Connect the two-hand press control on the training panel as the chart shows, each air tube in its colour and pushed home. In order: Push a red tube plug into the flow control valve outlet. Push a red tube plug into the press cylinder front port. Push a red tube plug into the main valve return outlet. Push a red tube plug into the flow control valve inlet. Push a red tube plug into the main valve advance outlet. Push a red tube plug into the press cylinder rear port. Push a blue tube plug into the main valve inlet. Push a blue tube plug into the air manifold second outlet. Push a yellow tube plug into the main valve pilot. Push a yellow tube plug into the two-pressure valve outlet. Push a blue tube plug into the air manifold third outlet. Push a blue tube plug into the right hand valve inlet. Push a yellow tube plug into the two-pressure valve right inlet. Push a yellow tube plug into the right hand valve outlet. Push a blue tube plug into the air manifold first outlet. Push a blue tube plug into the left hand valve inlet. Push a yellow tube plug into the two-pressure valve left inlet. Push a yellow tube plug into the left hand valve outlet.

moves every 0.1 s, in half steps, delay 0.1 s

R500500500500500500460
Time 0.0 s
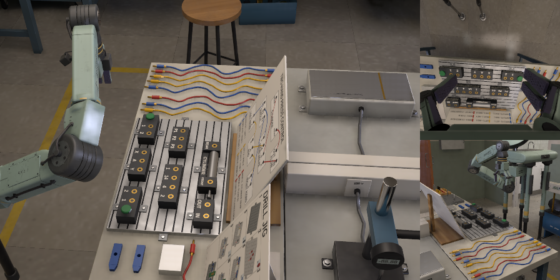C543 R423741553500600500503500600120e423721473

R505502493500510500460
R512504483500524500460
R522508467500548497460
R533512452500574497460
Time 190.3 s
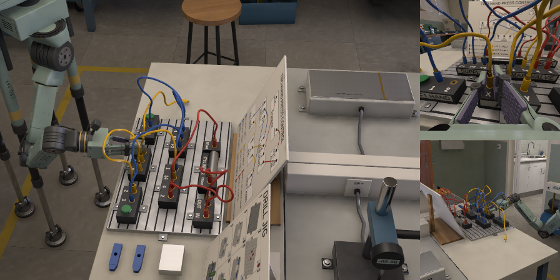C543 R445786551599515504504500400012e343839599

R501502502501500502508
R500502500
hold
R494498499
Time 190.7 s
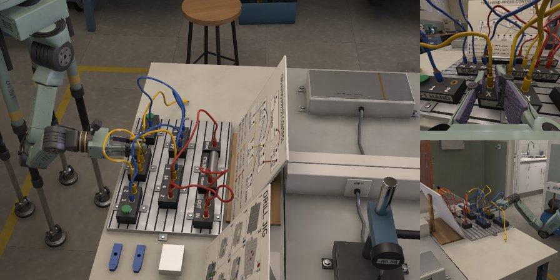C543 R445786551599516504504501400020e343839599

R489492499
R473480499
R453468500498500501500
R437456508499500508500
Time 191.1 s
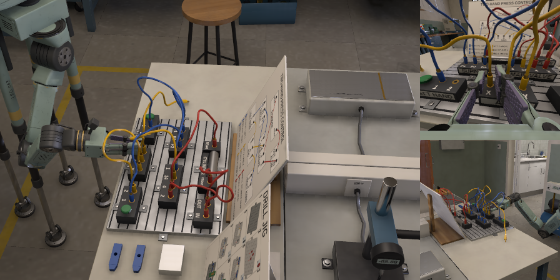C543 R441783551599516504504501400020e341838598

R431450520501504523500
R445456540502512537500
R470468561504524549500
R493482573507540553500
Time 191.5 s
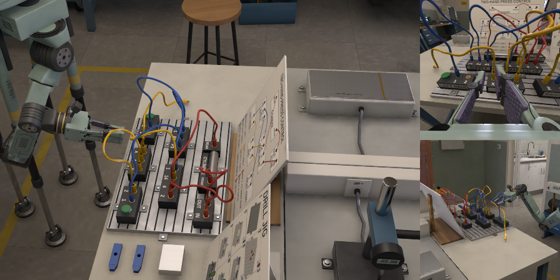C543 R428774557593536497496501400020e328823588

R508492579512552552500
R517496584515558550500
R520498587520560546500
R521498583526562541500
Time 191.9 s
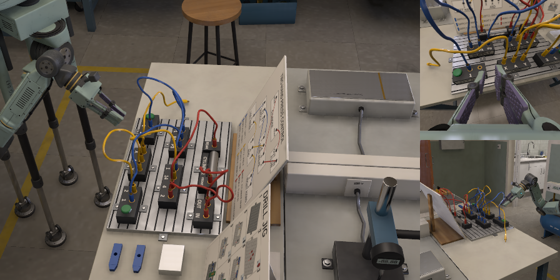C543 R430772575566569470458501409020e330786569

R526498582529562538500
R533498579533560535500e626330480
R539500574538560531500e595326512
R547500567540560527500e572336534
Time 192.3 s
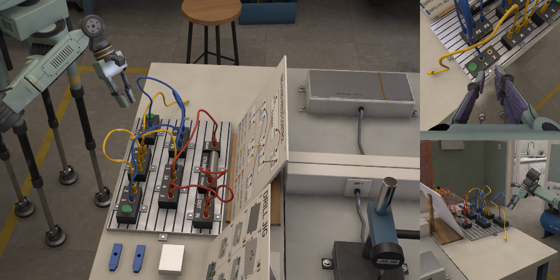C543 R436772592528590466421501438020e354747564

R559500563543562521500e579386534
R569500560545562515500
R575502557545564507500e590498506
R581504558537568504500e586506507
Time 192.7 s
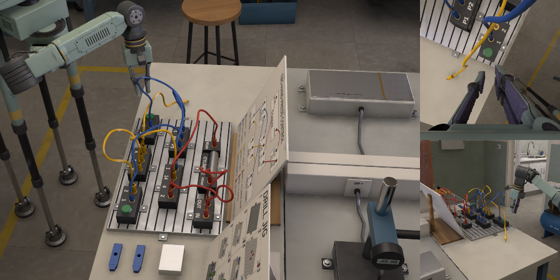C543 R449772606502599489402500481020e373731570

R586510558523570499500e578488519
R593514561512572498500e580480528
R592518556505566496500e588502526
R582522549502550496500e581514524
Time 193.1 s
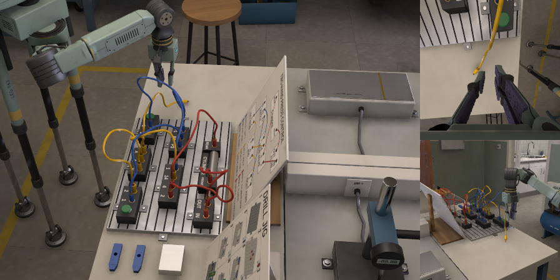C543 R468774619499600503405498533020e392729575

R560520536500530497500e558510520
R536512522500516497500
R516506510
hold
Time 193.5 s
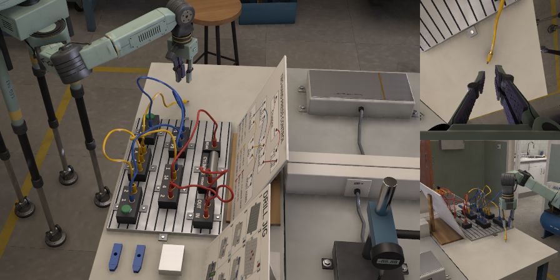C543 R479777626501600503414499552020e401730579

hold
hold
hold
R494510492498508501508
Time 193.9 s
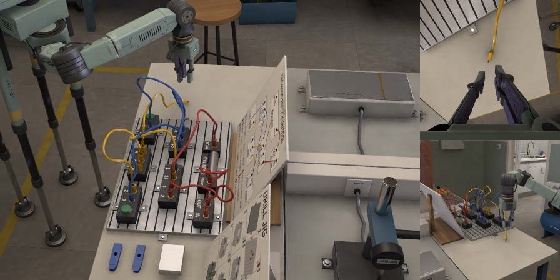C543 R479777626502600503414500552020e401730578

R487522485497518503500
R480538475495526504500
R477550472494532505500
R481554477495526504500
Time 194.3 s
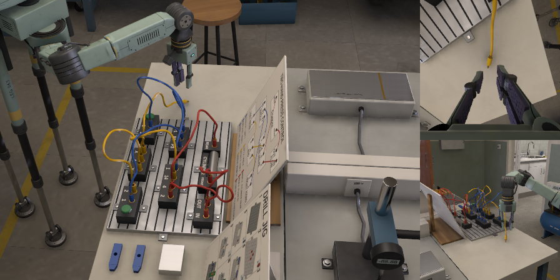C543 R476783622500600500423500564028e397730577

R487556485497518503500
R494548492
R497536497
R500522500
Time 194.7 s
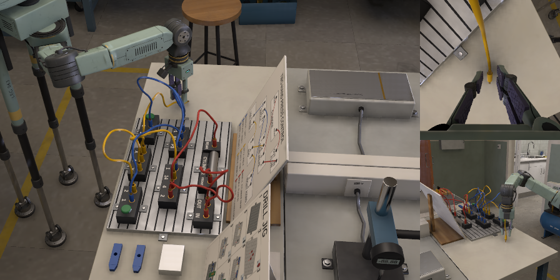C543 R473794619498600498431500572028e396733575

R500510500
R500504500
hold
hold
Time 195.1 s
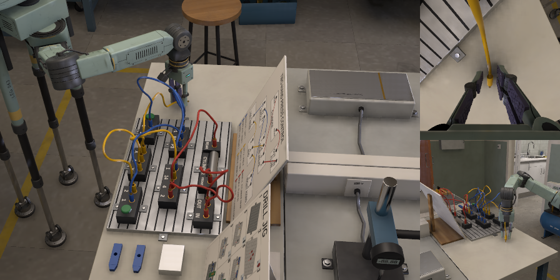C543 R473797619498600498430500572028e396733575

hold
hold
R500500500500502500472
hold
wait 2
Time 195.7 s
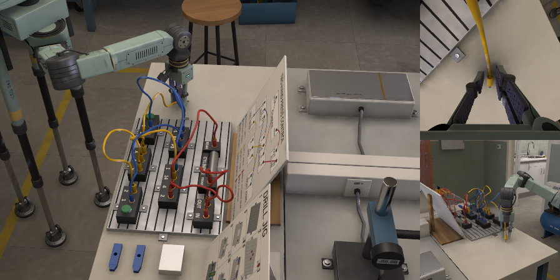C543 R473797619498600499431500573017e396733575

hold
hold
hold
hold
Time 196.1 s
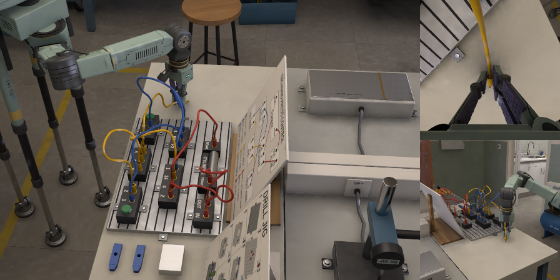C543 R473797619498600499431500572012e396733575

R500494500
R500482500
R496466498500494500500
R491452495500482500500e489492499
